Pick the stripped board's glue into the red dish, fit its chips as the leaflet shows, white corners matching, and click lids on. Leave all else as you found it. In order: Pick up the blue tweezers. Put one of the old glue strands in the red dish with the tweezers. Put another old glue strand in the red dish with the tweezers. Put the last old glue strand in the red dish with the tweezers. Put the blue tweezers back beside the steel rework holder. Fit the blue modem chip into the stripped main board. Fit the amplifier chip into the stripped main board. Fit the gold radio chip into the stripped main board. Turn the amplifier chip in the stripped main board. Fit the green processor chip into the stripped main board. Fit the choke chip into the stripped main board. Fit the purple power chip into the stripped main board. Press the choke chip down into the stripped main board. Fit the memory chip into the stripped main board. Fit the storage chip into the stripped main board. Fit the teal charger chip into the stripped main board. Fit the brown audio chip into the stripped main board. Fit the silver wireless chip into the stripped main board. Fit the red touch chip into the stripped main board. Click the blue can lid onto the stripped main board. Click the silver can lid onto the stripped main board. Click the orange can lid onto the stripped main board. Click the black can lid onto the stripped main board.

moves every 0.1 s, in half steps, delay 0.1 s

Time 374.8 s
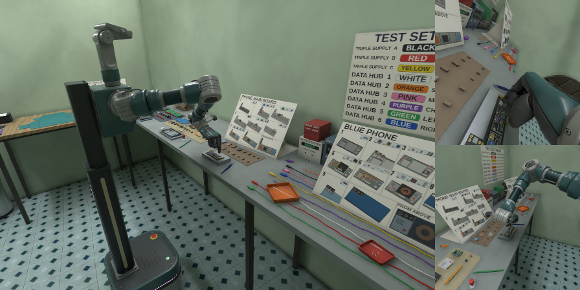C523 R495625530517597480557474422000t521544580i517548625m506544574r490540566l478539560e486541493

R521500556527512516500
R518498548522508512500
R511498529513504506500
hold
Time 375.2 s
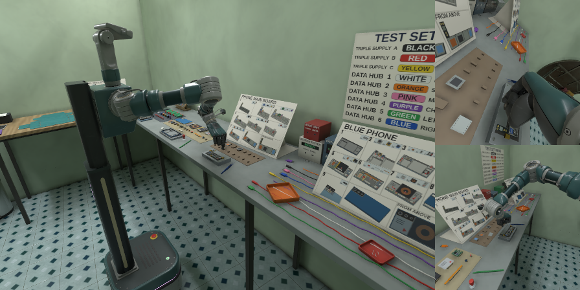C523 R499625541506600496552494415000t521544580i517548625m506544574r490540566l478539560e486542492

R498498501502500499500
R497498499502500499500
hold
Rt500501502i500503501
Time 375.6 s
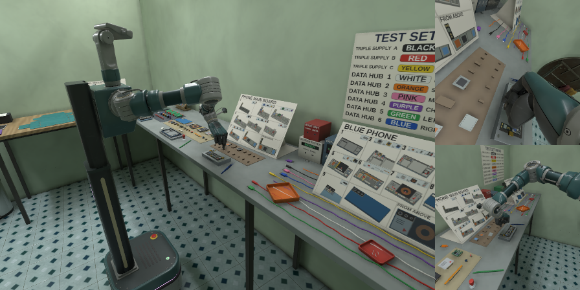C523 R500625542506600498552495415000t521544580i517548625m506544574r490540566l478539560e486542492

Rt499498518i498517504
Rt496481538i497537503
Rt495458541i498549499l501500500
Rt496448525i500542496
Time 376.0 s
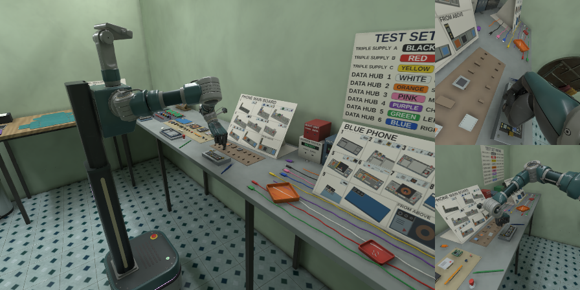C523 R500625542506600498552495415000t520542599i515563628m506544574r490540566l478539560e486542492

Rt498462507
Rt499480498
hold
hold
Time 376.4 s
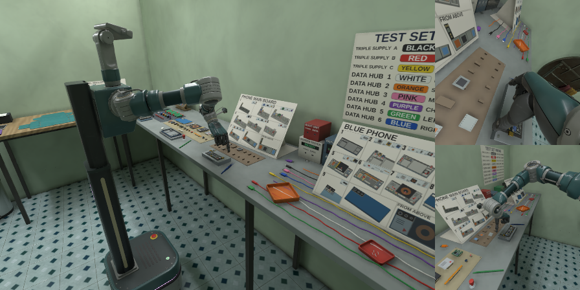C523 R500625542506600498552495415070t515489623i515604624m506544574r490540566l478539560e486542492

hold
Rt500499500
hold
R495500508t500505501i500495501
R493500519t500511501i500489501
R490500541t500514501i500488500
R486502568t500512501i500492499
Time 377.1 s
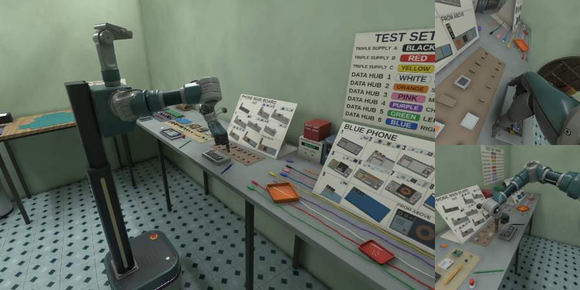C523 R499625544506600498552495415061t515494624i515595626m506544574r490540566l478539560e486542496

R481504590501500502500i500492491
R478504604t500502497i500488483
R479504605503500501500t500505493i500489484
R479504603t500510485i501490490
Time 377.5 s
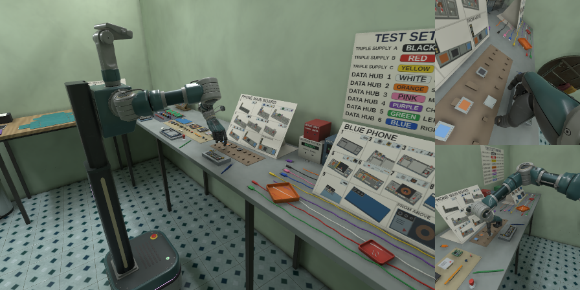C523 R496626560505600498552496415044t515504625i515583618m506544574r490540566l478539560e485545509

R481504587t500510484i501490497
R486502565t501510488i501493499
R491500539503500501500t501510495i501495500
Rt501510498i500497500
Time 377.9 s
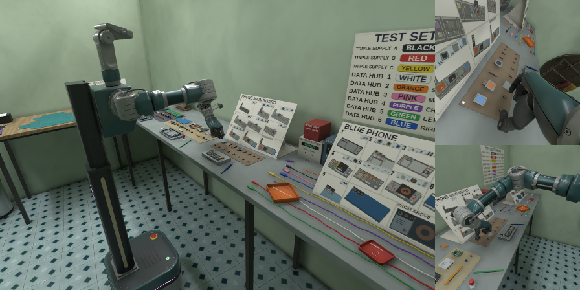C523 R493627579504600499552497415025t516517607i517570608m506544574r490540566l478539560e479548526

Rt500500499i501496499
Rt500505498i501490497m500500498r500500498l501501498
Rt500499500i500499500m501500500r500500501l500501500
Rt500502500m500500501r500500501
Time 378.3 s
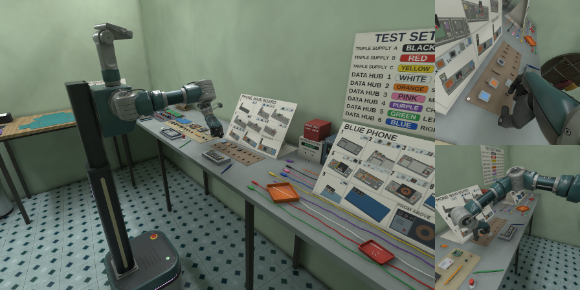C523 R493627580504600500552498415015t516524606i518563606m506544573r490540565l479539559e479549526

Ri499502501m500500501r500500501
R498500501t501503500i500502500
R506504506i500501500
R516508514
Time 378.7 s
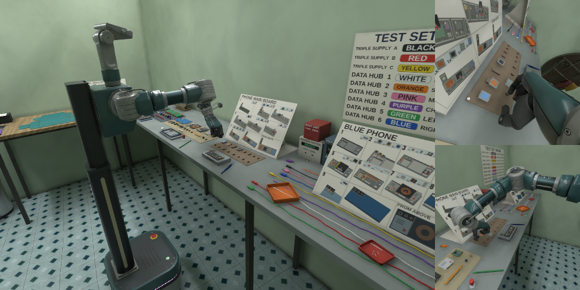C523 R493627580504600500552498415014t517526606i517566607m506544574r490540566l478539560e479549526

R525514522499500498500
R530520526
R524522520
R515518512
